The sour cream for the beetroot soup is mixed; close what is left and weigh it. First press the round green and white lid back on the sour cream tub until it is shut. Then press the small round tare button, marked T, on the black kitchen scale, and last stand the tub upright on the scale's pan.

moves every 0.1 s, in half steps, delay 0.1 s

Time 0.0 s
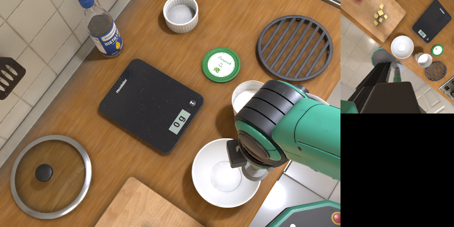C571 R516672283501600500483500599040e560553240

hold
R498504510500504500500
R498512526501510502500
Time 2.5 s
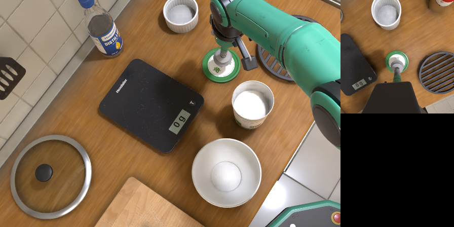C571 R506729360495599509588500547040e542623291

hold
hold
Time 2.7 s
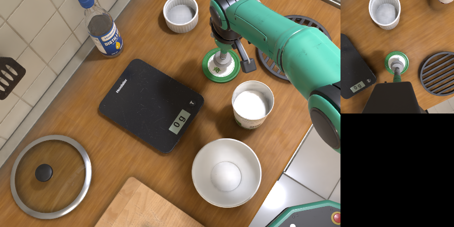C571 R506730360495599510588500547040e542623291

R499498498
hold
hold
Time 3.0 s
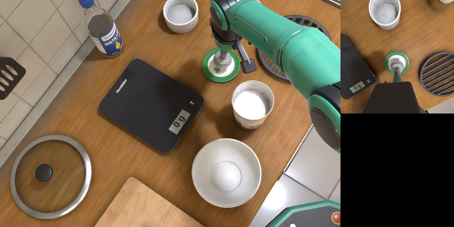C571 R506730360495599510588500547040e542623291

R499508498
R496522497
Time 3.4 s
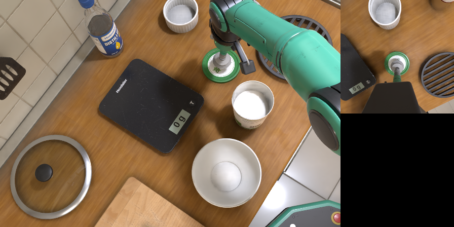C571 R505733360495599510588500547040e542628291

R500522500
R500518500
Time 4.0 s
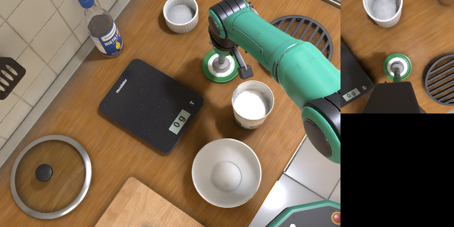C571 R505738360495599510588500547040e542634291

R501500497
hold
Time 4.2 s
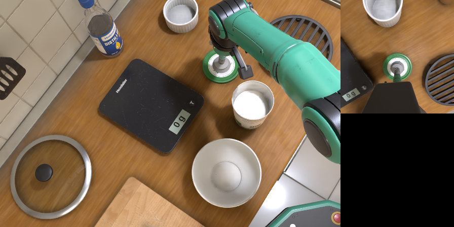C571 R505738360495599510588500548040e542634291

R501502497
hold
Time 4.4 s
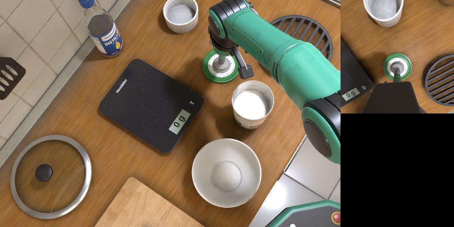C571 R505738360495599510588500548000e542634291

hold
hold
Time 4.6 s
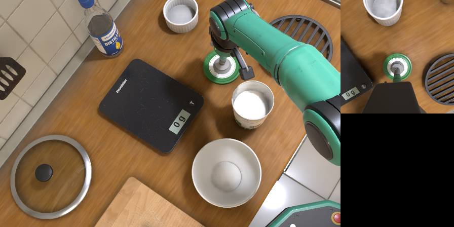C571 R505738359495599510588500548000e542635290

R496502506
hold
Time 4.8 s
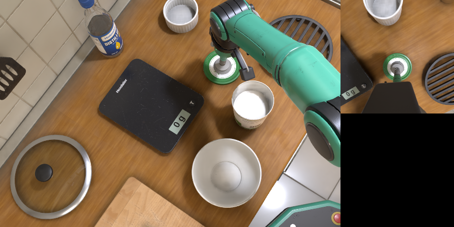C571 R505738359495599510588500548000e542635290

R497496504
R496480502
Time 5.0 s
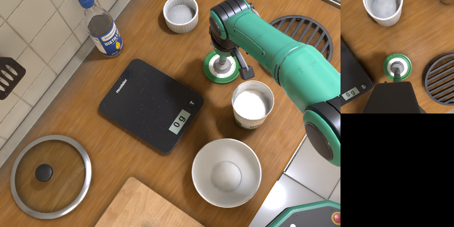C571 R505738360495599510588500548000e542635291

R496460502
R496436502504500503500
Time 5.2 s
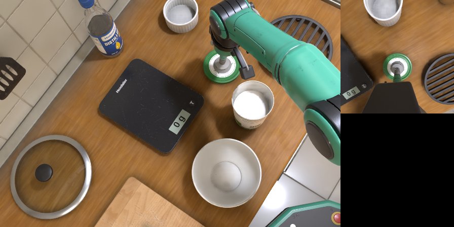C571 R505735360495599510588500548000e542630291

R498416501505500502500
R500404500506500504500
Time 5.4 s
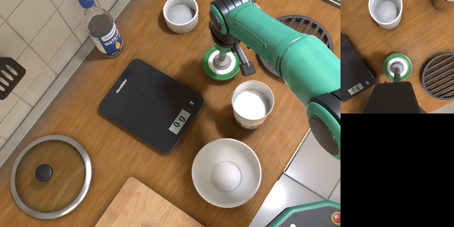C571 R505730360494599511588500548000e542625291

R504404491506500504500
R512410476506500504500
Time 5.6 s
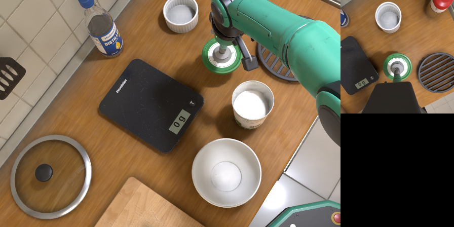C571 R505717359492599514588500548000e543607288

R518422457506498504500
R528450436506498504500
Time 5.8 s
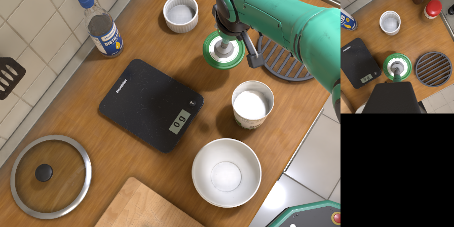C571 R507710357491598517588500548000e544601287

R536470421508498503500
R540492412506500504500
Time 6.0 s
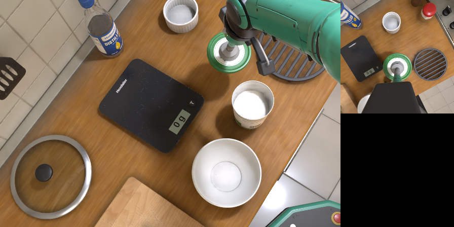C571 R511703348489597520587500549000e548585279

R537500415506500504500
R531506430
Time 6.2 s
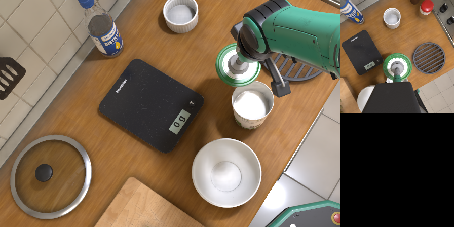C571 R515702339487596523587500549000e550578274

R524504450503500501500
R513504473
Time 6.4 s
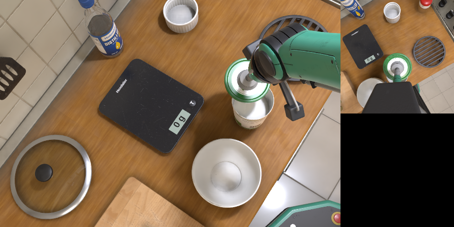C571 R518702332486596524587500549000e552575271

R503504489
hold
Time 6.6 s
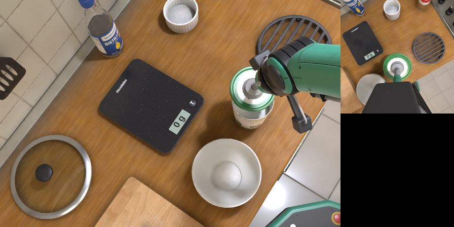C571 R520703329486596525587500549000e552574270

hold
hold
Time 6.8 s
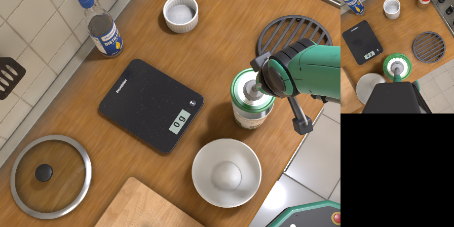C571 R520703329486596525587500549000e552574270

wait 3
R496500505
hold
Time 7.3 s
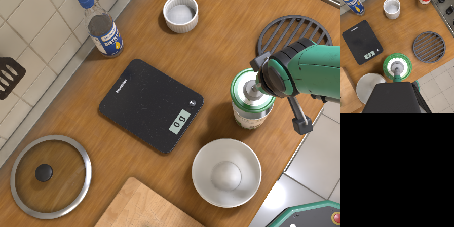C571 R520703329486596525587500549000e552574271

hold
R497504499
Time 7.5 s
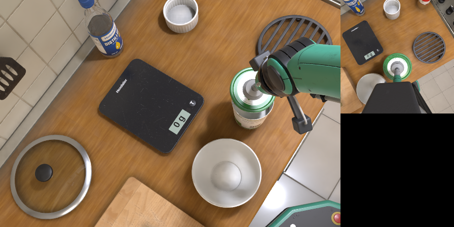C571 R520703329486596525587500549000e552574271

R501510488
R505518479501498502500
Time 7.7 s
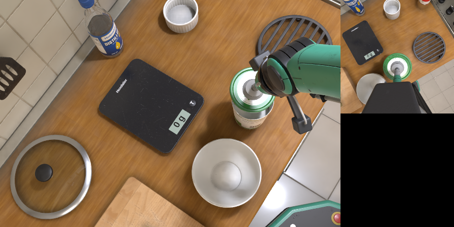C571 R520703329486596525587500549000e552574270

R504524482
R503526492498500501500
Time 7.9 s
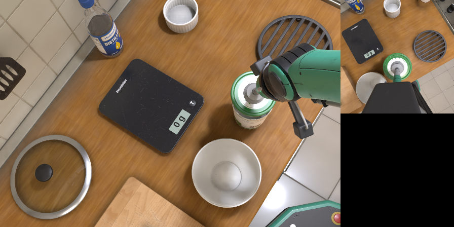C571 R520705326485596525587501549000e552575270

R499524498
R496520505
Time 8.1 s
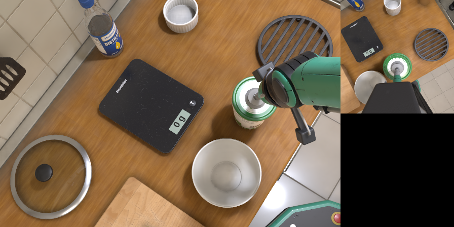C571 R521707326485596524587501549000e552575271

R490514512
R489508517
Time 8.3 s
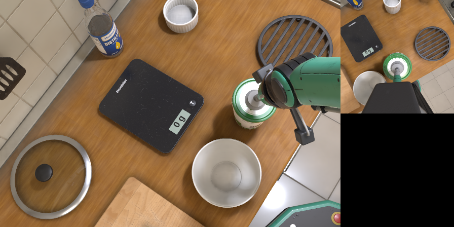C571 R521709326485596524587501549000e551577272

R489506514494500496500
R492508511485500492500
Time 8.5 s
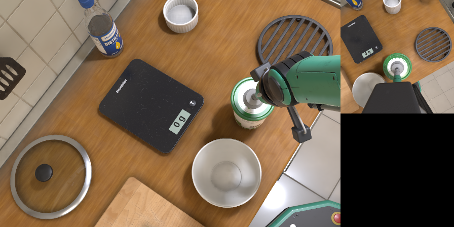C571 R520710328486596523587501549000e550579274

R494510505480500488500
R497512504481500489500
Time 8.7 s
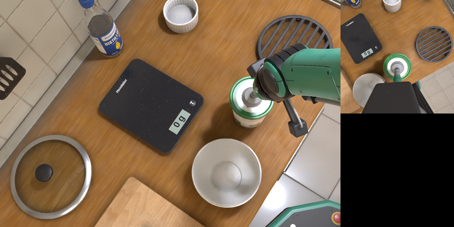C571 R519711328488598519587501549000e550580275

R498516501488500495500
R498520501
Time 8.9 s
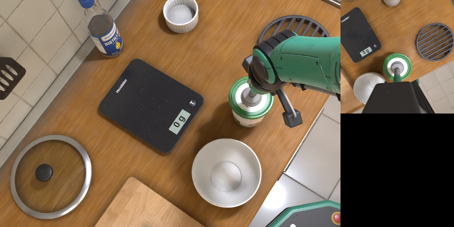C571 R519712328493599511587501549000e548583277

R497522499
R498526501
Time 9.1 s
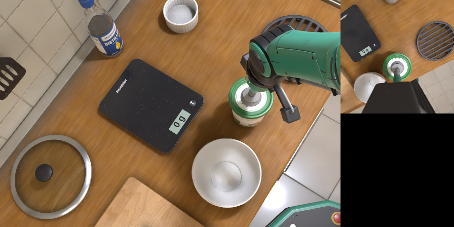C571 R519712328493599510587501549000e548584278

R498526501
R498524501500500500530
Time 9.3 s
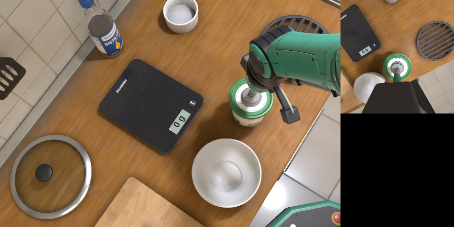C571 R519712329494599510587501549000e548584278

R497514499
R497504499
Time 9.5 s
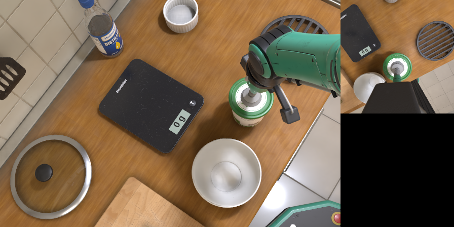C571 R519712329494599509587500549000e548585278

R497500499
hold
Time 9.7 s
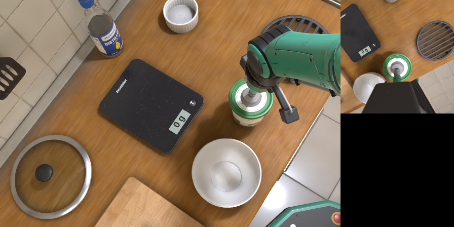C571 R519713329494599509587501549040e548584277

R503496496
hold
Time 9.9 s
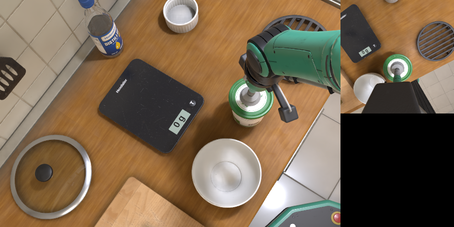C571 R519712329494599509587501549040e548583277

hold
hold
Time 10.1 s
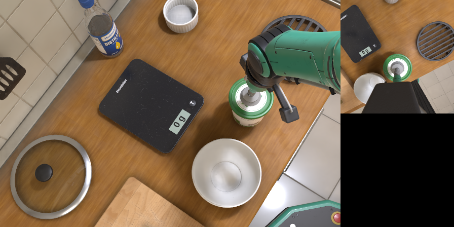C571 R519712329494599510587501549040e548583277

hold
R494482496
R483464498
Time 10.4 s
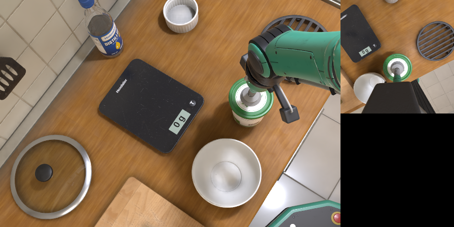C571 R519712329494599509587501549040e548583277

R454456506504496503500
R427462511507490505500
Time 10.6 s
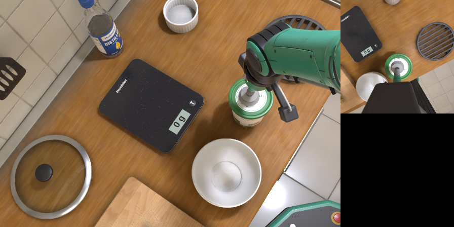C571 R516708329493599510587501549040e547581275

R406474515511488508500
R400488515513488507500
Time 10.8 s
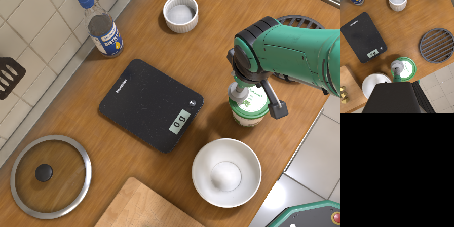C571 R508704330491599512585501553040e544581273

R404516518513490507500
R416546521513490507500
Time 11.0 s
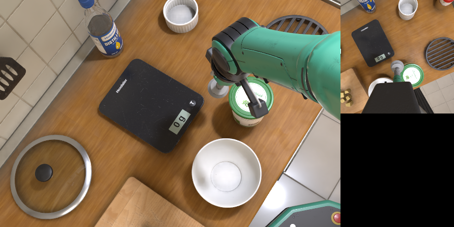C571 R497704332488598516583501556040e539585273

R440574519512488510500
R464588517512488510500
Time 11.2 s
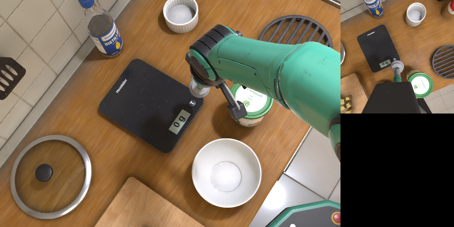C571 R489710334485597520581500559040e535592275

R484582513510492506500
R493564508
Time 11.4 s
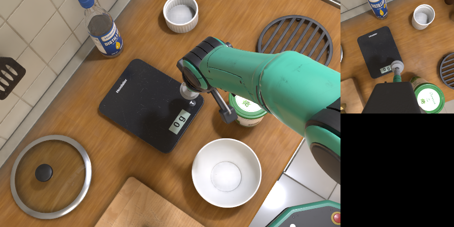C571 R485720336482596522578500562040e533599277

R497536504
R502518499
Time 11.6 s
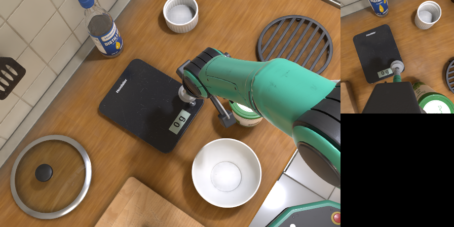C571 R485726337481595523578500563040e532603278

hold
hold
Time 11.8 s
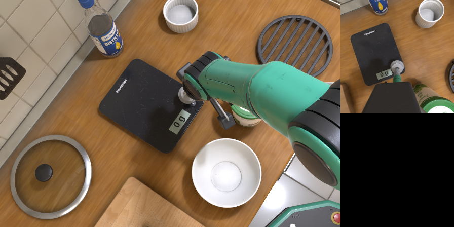C571 R485727337481595524578500563040e532603278

hold
hold
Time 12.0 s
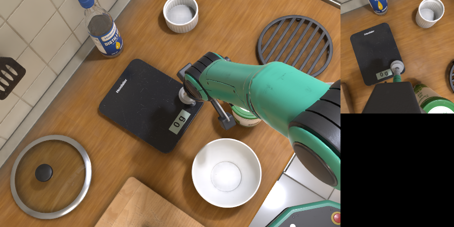C571 R485727337481595524578500563040e532603278

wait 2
R504496495
hold
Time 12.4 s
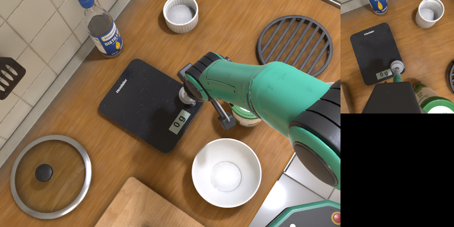C571 R485727337481595524578500563040e533603278

hold
hold
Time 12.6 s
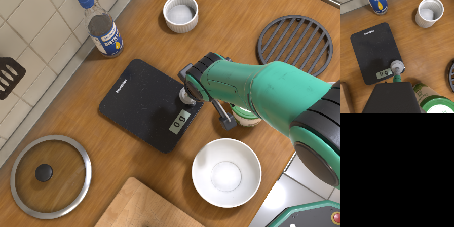C571 R485727337481595524578500563040e533603278

R495514503
R488530508
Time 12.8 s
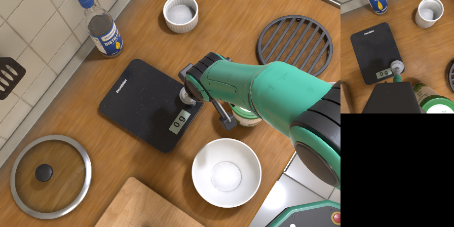C571 R485728337481595524578500563040e532604278

R488534508
R492528506501498502500
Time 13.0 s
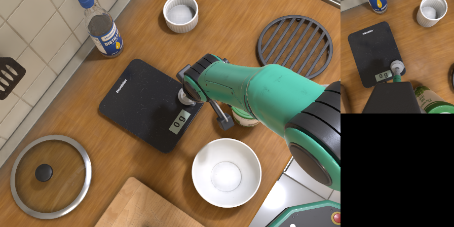C571 R483732338481595524578500563040e531608279

R496520505
R499516503
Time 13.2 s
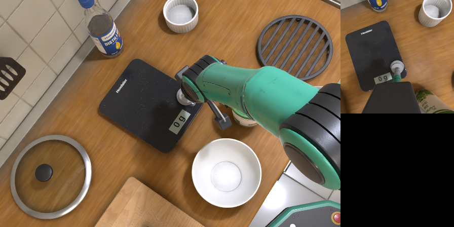C571 R483734339480595524577500564040e531611280

R499514503
R500514500
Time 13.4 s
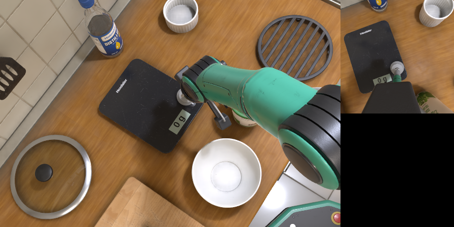C571 R482735339480595524577500564040e531613280

hold
R503504496
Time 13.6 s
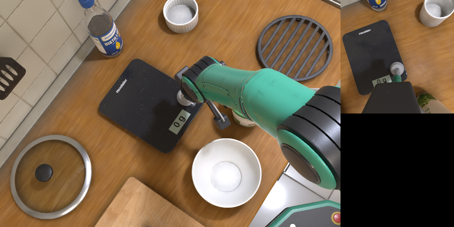C571 R482736340480595524577500564040e531613280

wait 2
R507484492
R510462488
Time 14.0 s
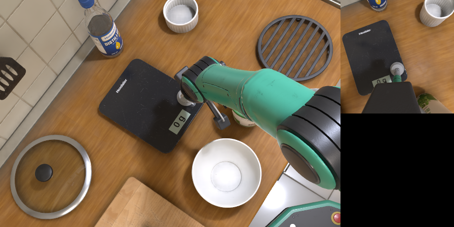C571 R482736340480595524577500564040e531612280

R508432489500502500500
R507412492
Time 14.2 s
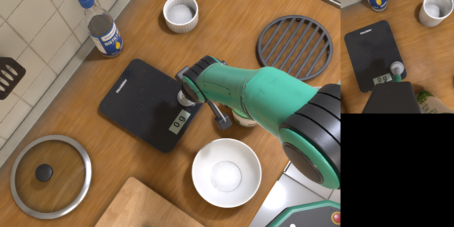C571 R483731338480595524577500564040e532606279

R510402493499506498500
R520404490496508497500
